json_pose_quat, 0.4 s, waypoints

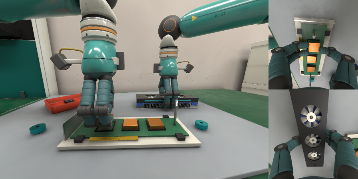R 519 -122 28, 1 0 -100, -100 1 -1, 49, tips 0 -34 145, 12 32 147, -12 32 146. L 374 53 39, -1 -1 -100, 100 2 -1, 23, tips 0 22 129, 12 -17 131, -12 -18 130. Base. Camera 189 -2 141, 98 -2 -20, -2 -100 0
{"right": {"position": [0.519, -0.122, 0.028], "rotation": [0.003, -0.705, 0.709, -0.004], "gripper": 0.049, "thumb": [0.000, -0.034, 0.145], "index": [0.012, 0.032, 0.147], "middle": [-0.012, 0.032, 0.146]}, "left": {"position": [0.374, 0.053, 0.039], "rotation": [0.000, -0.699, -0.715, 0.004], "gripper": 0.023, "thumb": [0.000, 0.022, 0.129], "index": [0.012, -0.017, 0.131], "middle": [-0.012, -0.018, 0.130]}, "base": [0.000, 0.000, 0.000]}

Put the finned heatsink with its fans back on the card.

{"right": {"position": [0.519, -0.121, 0.028], "gripper": 0.034, "thumb": [0.000, -0.018, 0.142], "index": [0.012, 0.020, 0.145], "middle": [-0.012, 0.020, 0.144]}, "left": {"position": [0.372, 0.053, 0.037], "gripper": 0.008, "thumb": [0.000, 0.017, 0.126], "index": [0.012, -0.013, 0.129], "middle": [-0.012, -0.013, 0.129]}}
